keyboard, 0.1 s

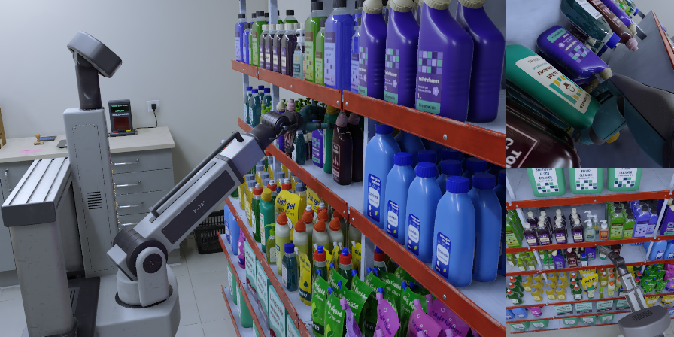R 251 326 1688, 99 7 8, -8 1 100, 64, tips 16 7 123, 21 86 123, 4 86 123, -12 85 120, -28 79 107. Base. Camera 832, -1 27 96, 100 4 0

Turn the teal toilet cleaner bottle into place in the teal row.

> d1 q1 x15
